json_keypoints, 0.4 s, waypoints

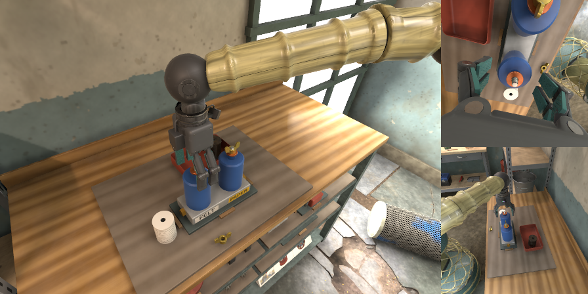R 644 180 170, -1 0 -100, -97 -26 1, 90. Camera 247 271 593, 71 -27 -65, -35 -94 1
{"arm": {"points": [645.7, 179.6, 290.2, 697.5, 194.1, 169.6, 591.0, 165.9, 170.8]}}

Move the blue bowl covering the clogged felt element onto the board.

{"arm": {"points": [644.9, 179.8, 255.2, 696.7, 194.3, 134.6, 590.2, 166.5, 135.8]}}
